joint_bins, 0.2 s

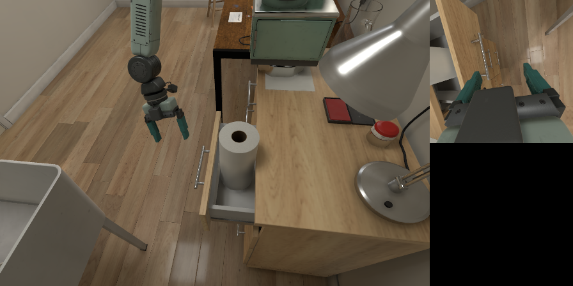R joints 58 69 12 89 38 25 -87, 416 -365 813, 37 24 -89, 0 -97 -26, 94. Camera 837 -142 1369, -59 -11 -80, -12 99 -5

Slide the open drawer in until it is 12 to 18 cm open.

done
